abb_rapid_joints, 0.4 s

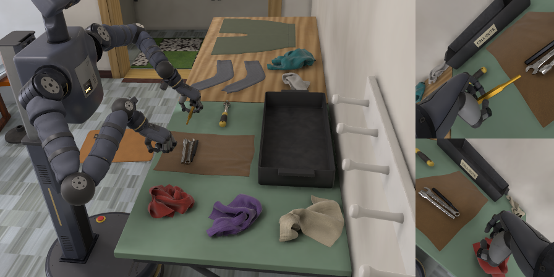R joints 41 44 -60 141 27 -96 64, 396 -120 123, 0 0 -100, 98 18 0, 9, tips 17 30 106, 18 64 108, 7 44 74, -10 40 66, -21 39 60. L joints 31 73 -59 131 27 -61 66, 424 277 52, -1 0 -100, -100 2 1, 3, tips 18 -34 106, 18 -58 108, 6 -45 62, -10 -43 56, -22 -42 51. Torso joints 703. Base. Camera 801 -1345 1019, -16 82 -55, 99 15 -6
T_ROB_R: MoveAbsJ [40.5,44.2,-59.6,141.0,26.8,-95.7,64.1], vmax, fine, tool0;
T_ROB_R: g_MoveTo 8.8;
T_ROB_R: Set_thumb [17.4,29.8,106.3];
T_ROB_R: Set_index [17.7,63.6,107.7];
T_ROB_R: Set_middle [6.7,43.7,73.6];
T_ROB_R: Set_ring [-9.5,39.9,65.9];
T_ROB_R: Set_little [-21.3,39.1,59.6];
T_ROB_L: MoveAbsJ [30.8,73.1,-59.3,130.8,27.3,-61.3,66.1], vmax, fine, tool0;
T_ROB_L: g_MoveTo 2.8;
T_ROB_L: Set_thumb [17.9,-33.7,106.1];
T_ROB_L: Set_index [18.4,-57.5,107.5];
T_ROB_L: Set_middle [6.4,-45.3,62.3];
T_ROB_L: Set_ring [-10.2,-43.3,55.8];
T_ROB_L: Set_little [-22.2,-41.7,50.6];
Set_torso [702.6];
Set_base [0.0,0.0,0.0];

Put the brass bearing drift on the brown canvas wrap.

T_ROB_R: MoveAbsJ [40.4,44.3,-59.7,141.0,26.7,-95.6,64.1], vmax, fine, tool0;
T_ROB_R: g_MoveTo 8.9;
T_ROB_R: Set_thumb [17.4,29.8,106.5];
T_ROB_R: Set_index [17.4,63.2,107.5];
T_ROB_R: Set_middle [6.6,43.7,73.4];
T_ROB_R: Set_ring [-9.5,39.9,66.1];
T_ROB_R: Set_little [-20.9,39.0,59.6];
T_ROB_L: MoveAbsJ [35.0,57.8,-62.3,130.6,22.3,-76.6,69.2], vmax, fine, tool0;
T_ROB_L: g_MoveTo 0.0;
T_ROB_L: Set_thumb [18.7,-40.2,102.4];
T_ROB_L: Set_index [19.5,-49.5,103.6];
T_ROB_L: Set_middle [6.4,-44.5,62.9];
T_ROB_L: Set_ring [-10.3,-43.5,55.6];
T_ROB_L: Set_little [-21.9,-41.7,50.5];
Set_base [-0.1,0.0,0.0];
